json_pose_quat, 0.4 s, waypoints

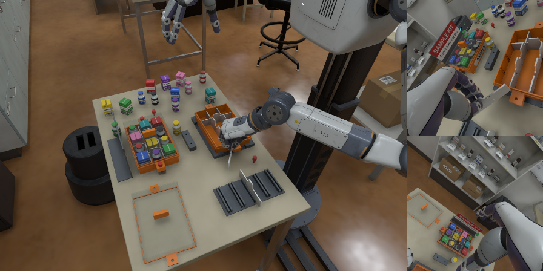R 520 12 461, 0 0 -100, 100 0 0, 96, tips 15 -12 123, 21 106 124, 4 106 125, -13 107 122, -28 104 102. L 436 97 115, 2 -3 -100, -74 67 -3, 0, tips 15 -40 124, 23 -53 125, 5 -52 125, -10 -41 58, -21 -40 52. Base. Camera 769 579 761, -30 -62 -72, -90 43 0
{"right": {"position": [0.520, 0.012, 0.461], "rotation": [0.000, 0.707, 0.707, 0.000], "gripper": 0.096, "thumb": [0.015, -0.012, 0.123], "index": [0.021, 0.106, 0.124], "middle": [0.004, 0.106, 0.125], "ring": [-0.013, 0.107, 0.122], "little": [-0.028, 0.104, 0.102]}, "left": {"position": [0.436, 0.097, 0.115], "rotation": [0.004, -0.408, 0.913, -0.016], "gripper": 0.000, "thumb": [0.015, -0.040, 0.124], "index": [0.023, -0.053, 0.125], "middle": [0.005, -0.052, 0.125], "ring": [-0.010, -0.041, 0.058], "little": [-0.021, -0.040, 0.052]}, "base": [0.000, 0.000, 0.000]}

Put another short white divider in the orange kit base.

{"right": {"position": [0.520, 0.011, 0.461]}, "left": {"position": [0.413, 0.026, 0.120], "rotation": [0.000, -0.194, 0.981, -0.025], "thumb": [0.016, -0.054, 0.118], "index": [0.022, -0.046, 0.122], "middle": [0.005, -0.044, 0.120], "ring": [-0.011, -0.041, 0.057], "little": [-0.022, -0.042, 0.051]}}
